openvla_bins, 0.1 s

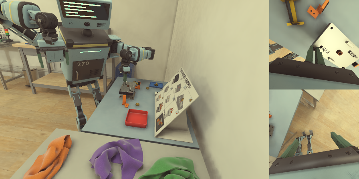R -423 -137 744, -6 89 44, -80 22 -56, 110. L -78 -76 1125, -7 89 45, 28 45 -85, 9. Base. Camera 531, 7 -89 -45

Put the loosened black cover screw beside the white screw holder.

128 128 128 128 128 128 255 128 126 127 128 124 126 0 128 128 128
